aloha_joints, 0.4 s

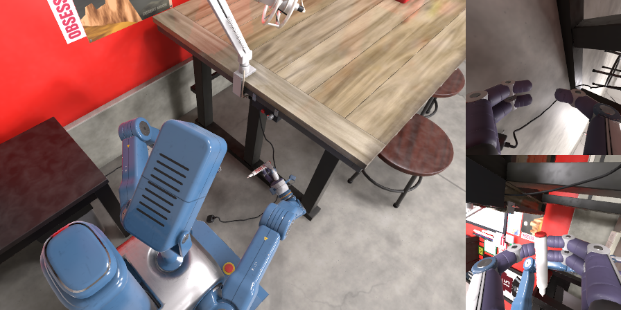R joints 113 -14 77 122 -101 22, 614 93 405, 13 92 37, 25 33 -91, 11, tips 0 -17 131, 12 11 130, -12 10 130. L joints 127 51 108 89 -15 14, 540 332 123, 55 -39 -74, 64 -37 67, 31, tips 0 25 130, 12 -24 131, -12 -23 131. Torso joints 15. Camera -26 -311 1491, 43 40 -81, 71 -70 3
[2.223, 0.891, 1.879, 1.549, -0.255, 0.249, 0.25, 0.000, 0.025, 0.130, 0.012, -0.024, 0.131, -0.012, -0.023, 0.131, 1.966, -0.244, 1.342, 2.136, -1.755, 0.391, 0.09, 0.000, -0.017, 0.131, 0.012, 0.011, 0.130, -0.012, 0.010, 0.130, 0.015]

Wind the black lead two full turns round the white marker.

[2.223, 0.894, 1.875, 1.550, -0.238, 0.270, 0.24, 0.000, 0.025, 0.130, 0.012, -0.023, 0.131, -0.012, -0.023, 0.131, 1.967, -0.244, 1.343, 2.136, -1.755, 0.391, 0.00, 0.000, 0.007, 0.113, 0.012, -0.007, 0.119, -0.012, -0.007, 0.120, 0.015]
